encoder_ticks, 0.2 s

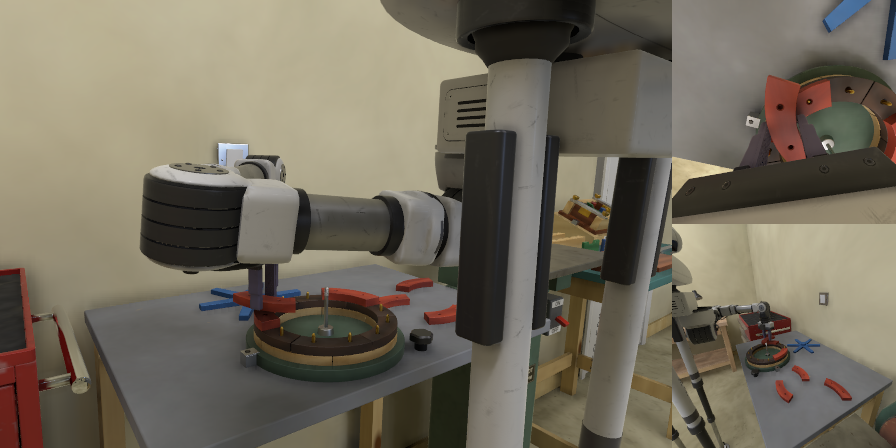R joints -86 94 83 128 82 93 107, 589 140 93, 0 0 -100, 51 -86 0, 37. Torso joints 643. Base. Camera -108 491 351, 80 -58 -15, -59 -81 3
1065,3118,2990,3505,2983,3108,3268,37,643,0,0,2048

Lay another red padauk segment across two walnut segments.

1065,3118,2990,3505,2984,3107,3268,0,643,-47,-4,2048
